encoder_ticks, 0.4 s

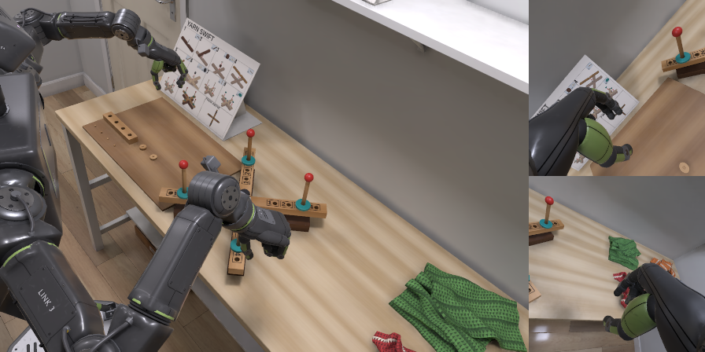R joints 69 72 -44 116 -109 89 -140, 460 -341 320, -1 0 -100, 100 -4 -1, 22, tips 15 21 124, 15 73 125, 7 44 74, -9 40 66, -21 39 59. L joints 53 85 -40 122 69 -74 41, 433 376 266, 0 1 -100, -100 -8 0, 50, tips 15 -15 124, 24 -79 125, 6 -80 125, -10 -40 66, -21 -39 59. Torso joints 452. Base. Camera 204 -833 1023, 32 66 -67, 93 -36 9
2834,2864,1552,3369,806,3061,451,22,15,21,124,15,73,125,7,44,74,-9,40,66,-21,39,59,2647,3011,1591,3435,2838,1205,2520,50,15,-15,124,24,-79,125,6,-80,125,-10,-40,66,-21,-39,59,452,0,0,2048

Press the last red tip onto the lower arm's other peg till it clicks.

2835,2862,1551,3367,805,3062,450,22,16,22,124,15,73,125,7,44,74,-9,40,66,-22,39,59,2610,3187,1559,3444,2959,1362,2421,50,15,-15,124,24,-79,125,6,-80,125,-10,-40,65,-21,-40,59,452,0,0,2048
